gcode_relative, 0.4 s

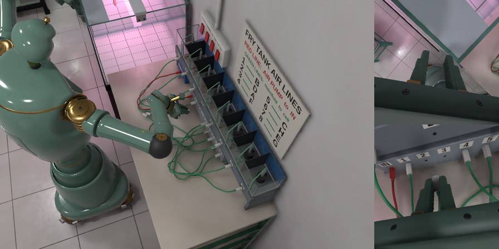R 472 -408 100, 59 -32 -74, -49 -87 -1, 11. L 434 237 383, 35 0 -94, 1 -100 0, 26. Base. Camera -192 -944 1351, 41 33 -85, 64 -77 2

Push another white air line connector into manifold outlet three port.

T1 G91 G1 X18.0 Y-26.2 Z-36.7 A-0.1 B-0.2 C-0.5 S0.0
